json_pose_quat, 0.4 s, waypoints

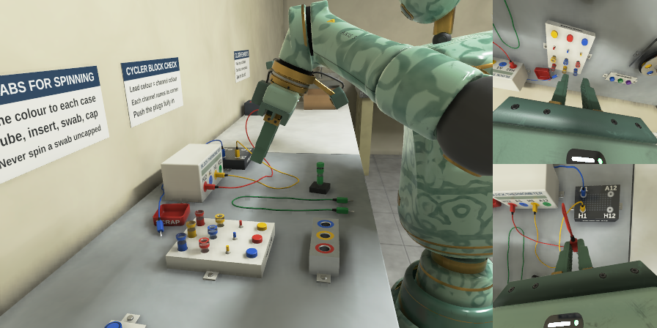R 533 -151 180, 48 17 -86, 33 -94 0, 12. L 418 374 221, 40 5 -92, -10 99 1, 25. Base. Camera 246 925 397, 32 -89 -32, -94 -32 -5
{"right": {"position": [0.533, -0.151, 0.180], "rotation": [0.045, -0.951, -0.163, -0.259], "gripper": 0.012}, "left": {"position": [0.418, 0.374, 0.221], "rotation": [0.205, -0.048, 0.977, 0.014], "gripper": 0.025}, "base": [0.000, 0.000, 0.000]}

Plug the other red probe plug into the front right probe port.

{"right": {"position": [0.581, -0.198, 0.160], "rotation": [0.162, -0.832, -0.322, -0.421], "gripper": 0.000}, "left": {"position": [0.418, 0.373, 0.221], "rotation": [0.205, -0.048, 0.977, 0.015]}}
